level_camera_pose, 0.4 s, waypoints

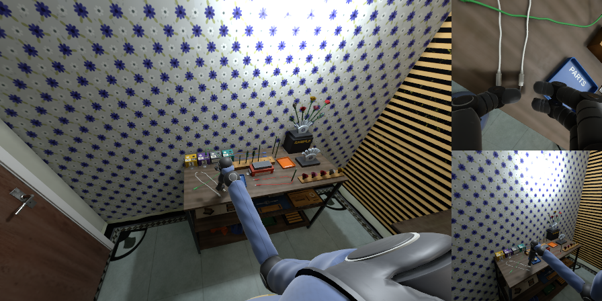R -3 828 662, 0 98 21, 68 -16 71, 17, tips 0 -21 159, 15 19 160, -15 19 160. Base. Head -20 38. Camera 898, 0 62 78, 100 0 0
R499707416500598521568484571017t500500500i500500500m500500500 B500500500 E500500

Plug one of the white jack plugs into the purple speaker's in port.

R500711413500600505567496574017m500500501
